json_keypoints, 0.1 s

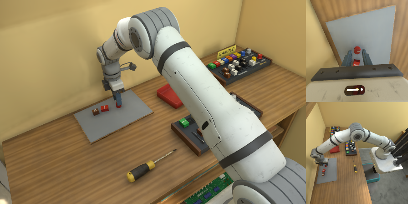R 741 8 895, 1 0 -100, -99 10 -1, 31. Base. Camera 3 267 1541, 65 -38 -66, -55 -83 -6
{"arm": {"points": [739.9, 7.7, 1015.3, 766.1, 5.3, 895.5, 715.1, 10.6, 895.2]}, "base": [0.0, 0.0, 0.000]}

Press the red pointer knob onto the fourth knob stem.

{"arm": {"points": [740.1, 7.7, 1001.0, 766.3, 5.1, 881.1, 715.3, 10.9, 880.8]}, "base": [0.1, -0.1, 0.000]}
